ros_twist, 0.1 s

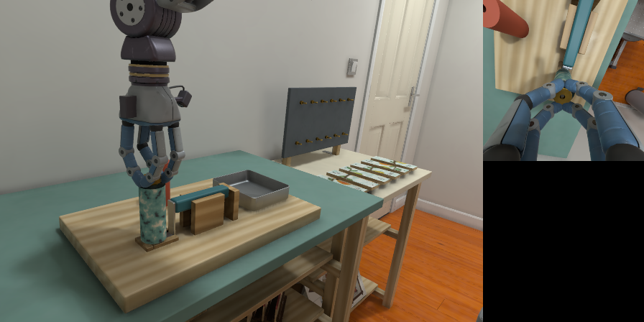R 563 -567 155, 0 1 -100, -29 96 1, 0, tips 21 -6 145, 18 9 147, -18 3 145, -18 -6 146. Base. Camera 809 -100 347, -66 -69 -29, -73 68 6

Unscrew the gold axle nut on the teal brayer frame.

twist: {linear: {x: 0.000, y: 0.000, z: 0.000}, angular: {x: 0.00, y: 0.00, z: 0.00}}
gripper: {position: 0.000}
thumb: {thumb_x: 0.000, thumb_y: 0.000, thumb_z: 0.000}
index: {index_x: 0.000, index_y: 0.000, index_z: 0.009}
middle: {middle_x: 0.000, middle_y: 0.000, middle_z: 0.000}
ring: {ring_x: 0.000, ring_y: 0.000, ring_z: 0.000}
cmd_vel: {linear: {x: 0.000, y: 0.000}, angular: {z: 0.00}}
